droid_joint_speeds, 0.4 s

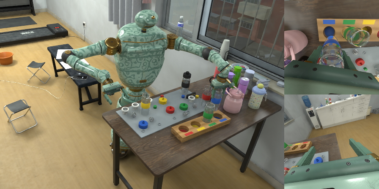R joints 70 83 -75 129 12 -36 -88, 558 -311 975, 92 25 -30, 26 -97 -1, 110. L joints 99 39 -79 58 124 -119 58, 636 346 938, 0 -1 -100, -3 -100 1, 61. Torso joints 246. Base. Camera 1799 -671 1840, -78 32 -54, 34 94 6

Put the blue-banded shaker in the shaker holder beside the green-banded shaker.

[0.00, 0.00, 0.00, 0.00, 0.00, 0.00, 0.00, 0.00, -0.03, -0.40, 0.09, -0.93, -0.27, 0.17, -0.63, 0.53, 0.000, 0.000, 0.000, 0.000]
